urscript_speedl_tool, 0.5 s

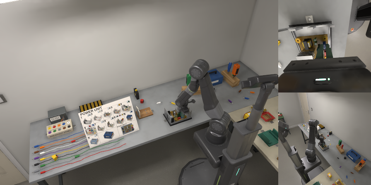R 260 1423 1240, 0 100 0, 34 0 -94, 8. Base. Camera 1470, -5 67 74, 100 8 0

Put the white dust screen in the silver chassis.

speedl(in_tool([0.002, 0.000, -0.074, 0.00, 0.00, 0.00]), a=5)
rq_move(234)
set_base([0.000, 0.000, 0.000])
